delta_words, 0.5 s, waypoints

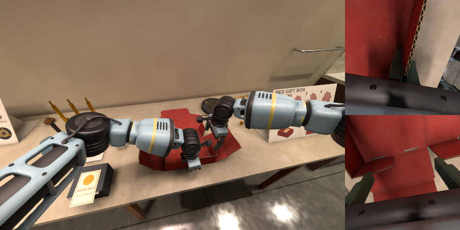R 200 484 363, -2 100 6, -16 -6 99, 109. L 97 553 253, 16 99 3, 16 0 -99, 3. Base. Head 0 42. Camera 569, 0 67 74, 100 0 0

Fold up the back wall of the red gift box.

R left 11 up 14 away 78 tipnear 7 ccw 1 tipright 1 open 1 L down 17 near 2 tipnear 1 cw 1 close 2 B500500500
